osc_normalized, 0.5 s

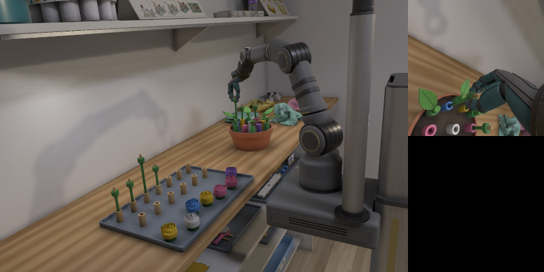R 496 -295 224, -1 -1 -100, 87 -49 0, 15, tips 12 25 105, 20 52 105, 6 54 105. Base. Camera -167 1029 524, 51 -81 -30, -85 -51 -8

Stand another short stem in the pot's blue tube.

[-0.008, 0.009, -0.080, -0.001, -0.014, -0.014, 0.99, 0.000, 0.000, 0.000, 0.000, 0.000, 0.000, 0.000, 0.000, 0.000, 0.000, 0.000, 0.000]
